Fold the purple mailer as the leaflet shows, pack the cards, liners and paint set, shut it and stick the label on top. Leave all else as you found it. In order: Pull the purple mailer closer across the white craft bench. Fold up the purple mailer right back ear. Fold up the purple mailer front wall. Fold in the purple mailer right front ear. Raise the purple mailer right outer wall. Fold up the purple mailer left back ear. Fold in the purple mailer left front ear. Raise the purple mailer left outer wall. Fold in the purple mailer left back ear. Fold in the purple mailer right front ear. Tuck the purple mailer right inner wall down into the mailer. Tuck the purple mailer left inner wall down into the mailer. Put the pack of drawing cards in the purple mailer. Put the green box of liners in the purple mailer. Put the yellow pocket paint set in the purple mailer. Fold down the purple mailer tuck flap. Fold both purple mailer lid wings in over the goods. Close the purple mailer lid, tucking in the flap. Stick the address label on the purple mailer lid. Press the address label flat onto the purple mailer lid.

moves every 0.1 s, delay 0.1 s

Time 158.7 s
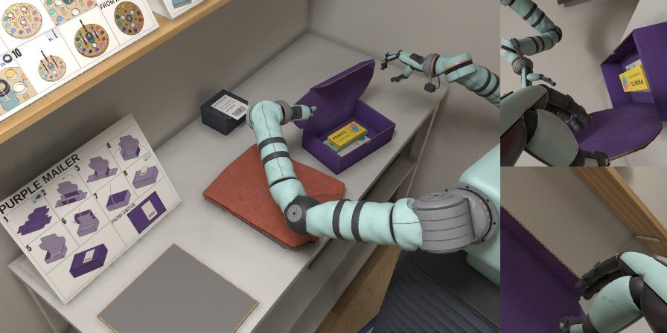C547 R603722551455585529440447560033t513517604i518562605m503562605e700736531 L536737525505557582400510499036t513485605i518437605m503436605e533729424

R517502504486493489500
R517503505488491489500
R514505506493488492500
R511506507498484494500
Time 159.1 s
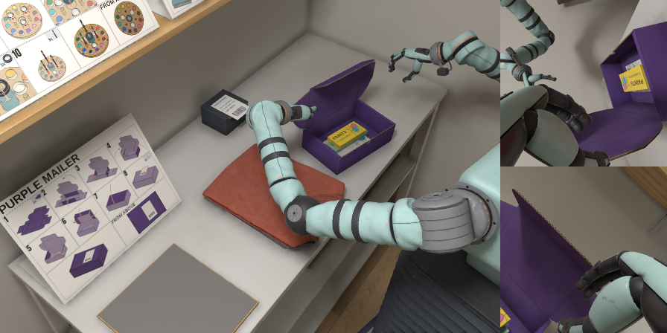C547 R611724553468594508426469560036t513515604i518564605m503564605e707726535 L536737525505557582400510499036t513485605i518437605m503436605e533729424

R508507508502483496500
R506506508504483498500t500499500m500501500
R505507508505483498500
R505507508506482498500e498507498
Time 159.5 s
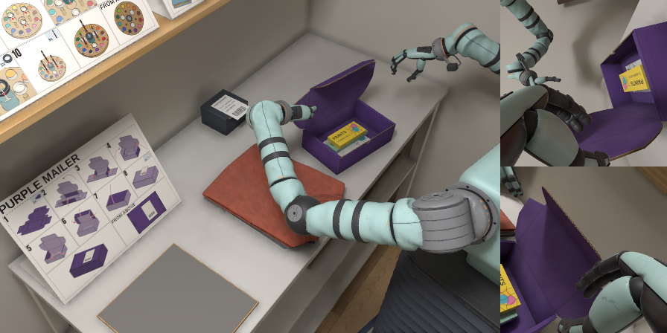C547 R614727557471596503412472538037t512515604i518564605m503564605e712725533 L536737525505557582400510499036t513485605i518437605m503436605e533729424

R505508507505482498500e496508498
R505507507505483498500i500501500
R506507508506483498500
R506507508506482498500
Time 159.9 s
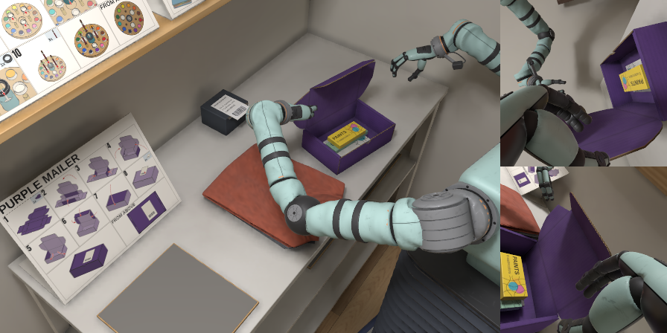C547 R617731561473596504404473510038t512514604i518564605m503565605e711727532 L536737525505557582400510499036t513485605i518437605m503436605e533728424

R505507507506482498500
R505507507506483498500t500499500m500501500
R505507508506483498500
R505507508505483498500
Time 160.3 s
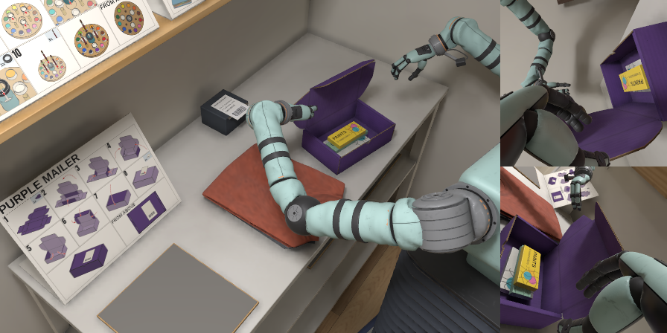C547 R619735565474597505405475482038t512514604i518565605m503565605e709727533 L536737525505557582400510499036t513485605i518437605m503436605e533729424

R505506507505483498500
R505506507506483498500i500501500
R505506507506482498500
R505506507506483498500
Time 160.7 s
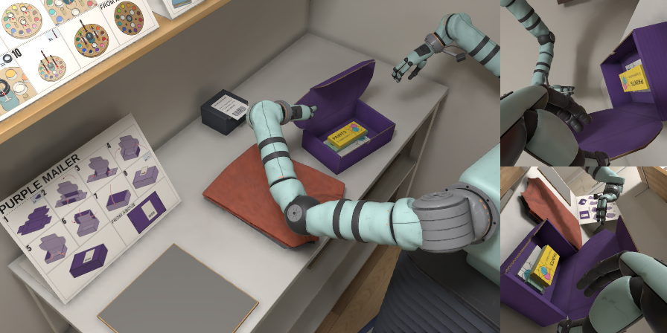C547 R621739569475597506413480455039t512514604i518565605m503565605e704726535 L536737525505557582400510499036t513485605i518437605m503436605e533729424

R503504507507484501500
R500501507508484504500
R497498507508486507500
R495495506508488509500
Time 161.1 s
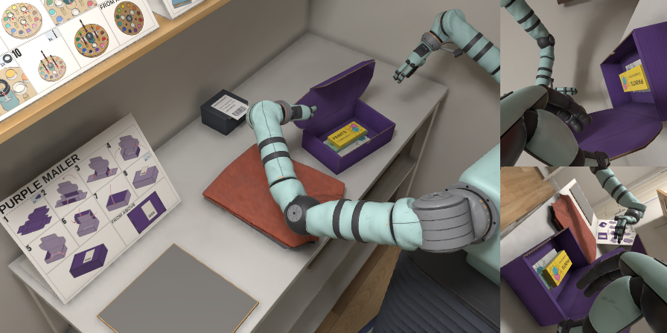C547 R621741572469595509428483433039t512514604i518565605m503565605e699725537 L536737525505557582400510499036t513485605i518437605m503436605e533729424

R493494505508488511500
R492493505508489512500e483506500
R492493505508489512500e483506500
R492493506509489512500
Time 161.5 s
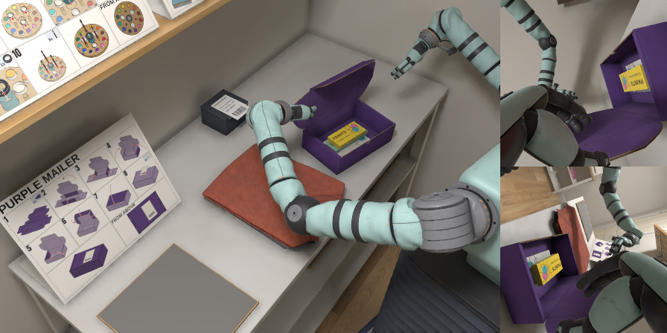C547 R618739576451586513445481419039t512514604i518565605m503565605e693727537 L536737525505557582400510499036t513485605i518437605m503436605e533729424

R492493506509489512500
R492493506508489512500
R492494506508490512500
R492494506508490512500
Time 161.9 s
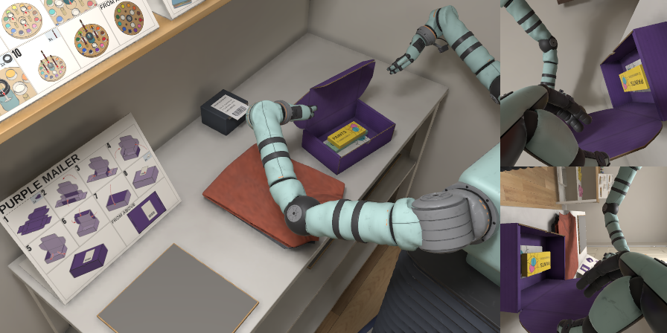C547 R613736579434574513463483409039t512514604i518565605m503565605e687727538 L536737525505557582400510499036t513485605i518437605m503436605e533729424

R492493506508489512500
R491494506508489512500t500501500i500498500m500498500
R488500505506493509500t501504500i500497500m500499500
R484506503503496505500t500501500i500499500m500499500
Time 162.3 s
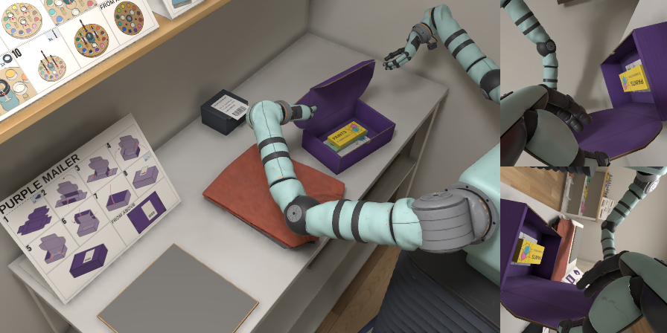C547 R609734582420559508481488402038t512514604i518565605m503565605e679724539 L536737525505557582400510499036t513485605i518437605m503436605e533729424

R488504500t501505500i500497500m500498500
R496500498501500500500t500499500i500501500m500499500
hold
Ri500501500
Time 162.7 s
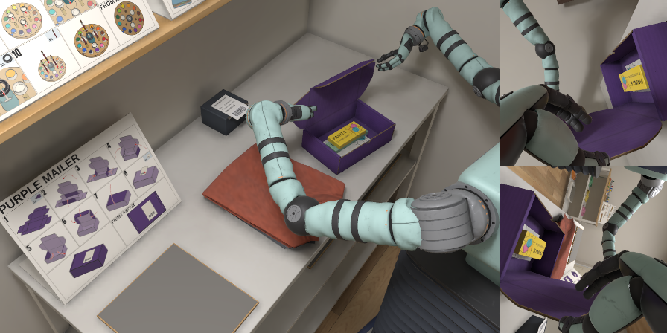C547 R605736583418556507484490402034t513517604i518563605m503563605e674723539 L536737525505557582400510499036t513485605i518437605m503436605e533729424

Rt500499500
hold
hold
R500498498
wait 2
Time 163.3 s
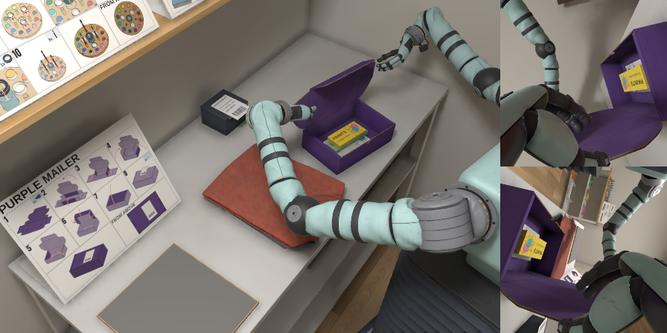C547 R605736583418557507484490402036t513515604i518564605m503563605e674723539 L536737525505557582400510499036t513485605i518437605m503436605e533729424

R500498498
Le508506507
L501498499e515513512
Le518514514
Le519513515
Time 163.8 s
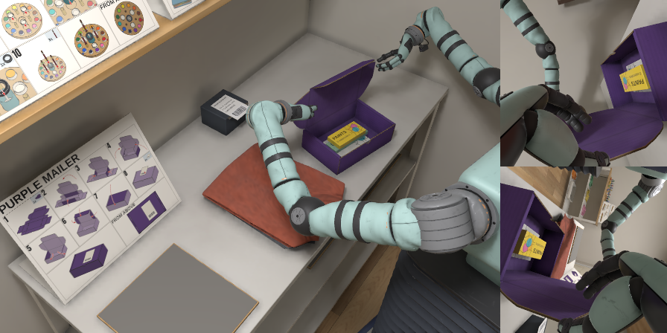C547 R604736583418557507484490402036t513515604i518564605m503563605e674723539 L536736525505557582400510500036t513485605i518437605m503436605e536732426

Le517510514
L500499499
hold
L500498498
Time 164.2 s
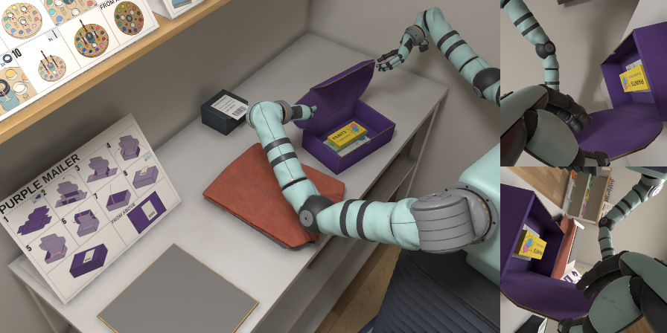C547 R605736583418557507484490402036t513515604i518564605m503563605e674723539 L536737525505557582400510500036t513485605i518437605m503436605e542736430

hold
hold
R497502499500501500500t500501500 L501501506500501500500t500498500i500501500
R492506500501502500500t501508499i500496499m500498499 L500505514500502500500t500492499i500505500m500502500
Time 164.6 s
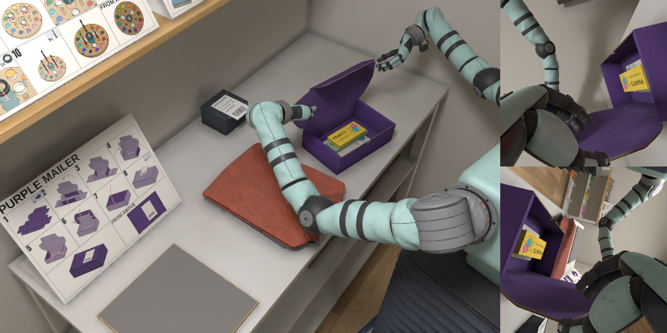C547 R604736583418557508484490402036t513515604i518564605m503563605e674723539 L536737525505557582400510500036t513485605i518437605m503436605e542736430

R490507500501503500500t500502500i500498500m500498500 L500506518501502500500t500497500i500502500
R491506500500503500500t500504500i500496500m500496500 L500505516t500495500i500503500
R493505498500502500500t500498501m500496501 L501503510t501485496i500510498m500506499
R495503496i500496500m500496500 L503502505t501486497i500508498m500504499
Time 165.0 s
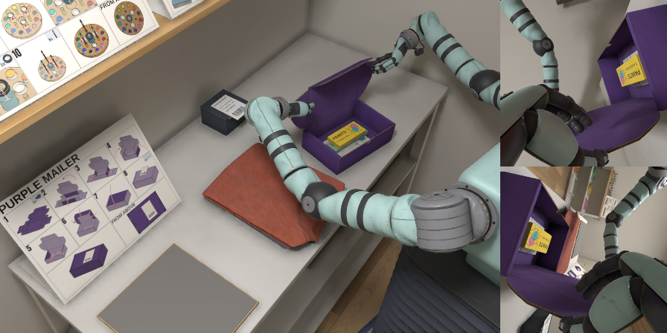C547 R600739584418556511480490402032t512516604i518560605m503560605e671724538 L536740533507556582401510502032t512483605i518440605m503438605e544732437

R497502494501502500500t501501500i500497500m500495500 L506502502t501491499i500502500m500501500
R499501493501502500500t501503500i500497501m500495500 L508501500500499501500
R501501491500502499500t501502499i500497500m500495500 L510500498500497501500
R502500489500503500500t501501500i500496500m500495500 L511500496499497501500i500499500
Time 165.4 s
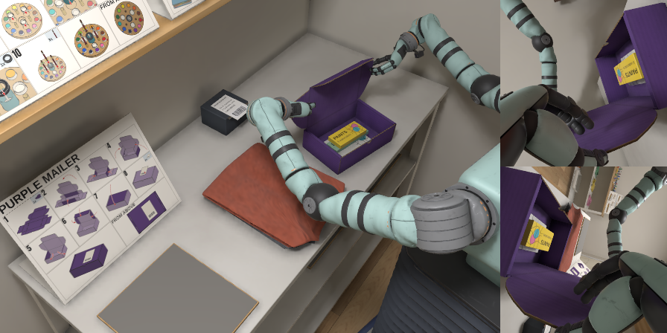C547 R600740582419557515477492403037t512507605i518557605m503555605e673727537 L537740532505556582400509500028t512483605i518444605m503440605e544732437

R502500488501505500500t501502500i500494500m500496500 L513500496499496501500
R501499486501506500500t501503500m500495500 L514499496500494501500
R500499485501507500500t501503500i500495500 L515499497500492501500t500490498
R498499485501508499500t500510500i500497498m500499499 L516499498500492502500
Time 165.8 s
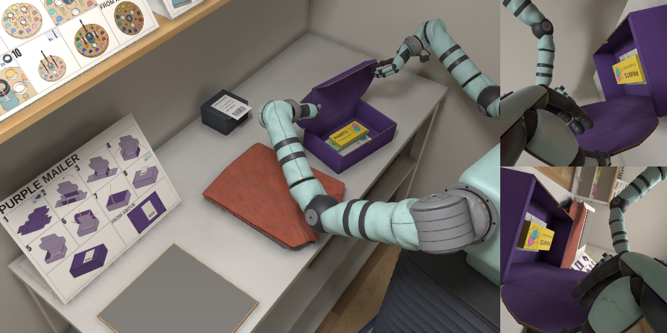C547 R601740578421557522469494405039t513500604i518552606m503550605e679735534 L540740531497557582401507492031t513486605i518444605m503440605e546738433

R496500485501507499500t500512500m500500499 L515500499500493502500
R495500487501506500500i500499499 L513499501500494501500
R495500492 L508499502500496500500
R499499497500501500500t500509500i500496500m500496500 L503499499t500493499i500501500m500502500
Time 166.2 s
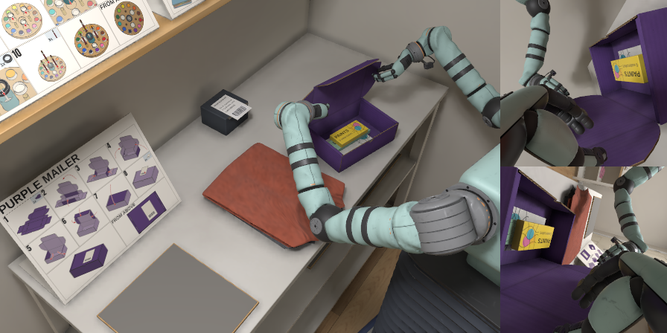C547 R600741573425557534457497410028t513508604i518549604m503549604e683742529 L546740531485557580402503479023t513478604i518444605m503440605e549744430

Rt499505500i500502501m500500501 Lt500495499i500503499
Rt499507500i500499501m500497501 Lt500500501i500503500m500504500
Rt499507500i500499501m500496500 L500498498t500500501m500504500
Rt500507500m500495500 Lm500504500
